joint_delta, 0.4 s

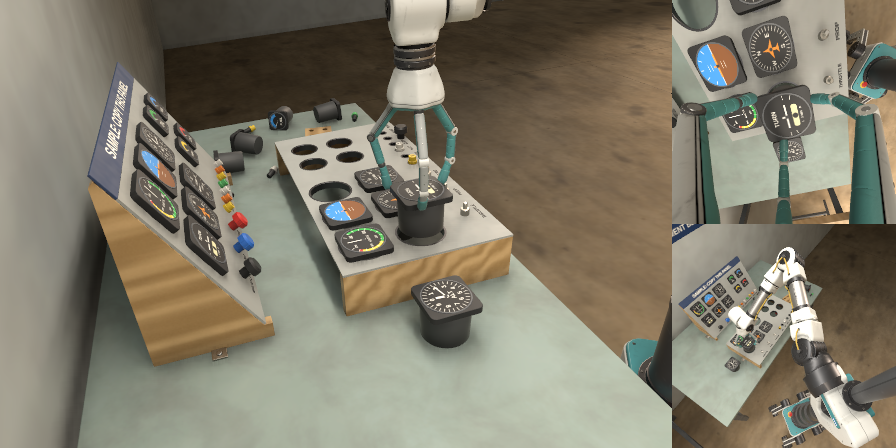R joints 41 114 -82 130 80 -49 -59, 223 -565 970, 0 2 -100, 18 98 2, 89, tips 0 -52 199, 44 25 199, -44 25 199. Torso joints 511. Base. Camera 988 -411 1392, -79 -31 -53, -32 94 -8

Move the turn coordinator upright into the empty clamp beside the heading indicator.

R496488496490496504494485t500547489i451465483m550464483
